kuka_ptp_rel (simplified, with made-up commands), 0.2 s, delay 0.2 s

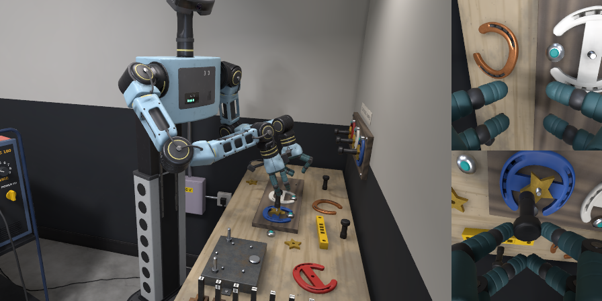R joints 41 8 -66 93 29 -83 -57, 459 72 132, 32 22 -92, -58 82 0, 23, tips 19 -19 130, 19 20 131, -19 6 126, -19 -6 126. L joints -12 15 -1 125 9 -89 30, 423 278 111, 40 5 -92, -85 -36 -39, 32, tips 19 24 109, 19 -24 109, -19 -25 109, -19 24 109. Torso joints 824. Base. Camera 947 -898 609, -58 75 -30, 79 62 3

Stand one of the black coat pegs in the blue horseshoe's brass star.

R: PTP_REL {A1 -0.30, A2 -0.63, A3 -0.50, A4 -0.97, A5 -0.56, A6 0.70, A7 0.24}
R: GRIP(8.0)
